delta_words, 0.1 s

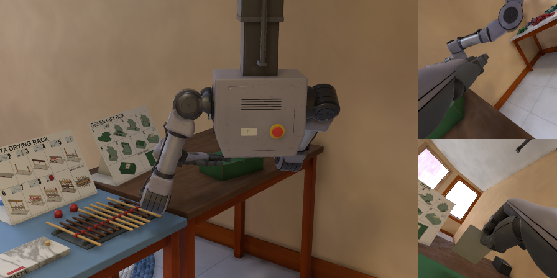R 122 702 2552, -59 55 59, -35 -83 42, 0, tips 15 40 124, 21 51 125, 5 50 125, -12 43 55, -28 40 50. L 5 803 2185, 44 89 11, -83 45 -32, 29, tips 55 -104 74, 30 -143 97, 5 -153 102, -20 -144 97, -44 -122 85. Base. Camera 1707, 0 28 96, 100 0 0

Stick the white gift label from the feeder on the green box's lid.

R tipaway 0t501510496i499494498m500495497r500500500l500500500 L left 11 down 6 away 53 ccw 5 tipleft 2 open 1t500500500i500500500m500500500r500500500l500500500 B500500500
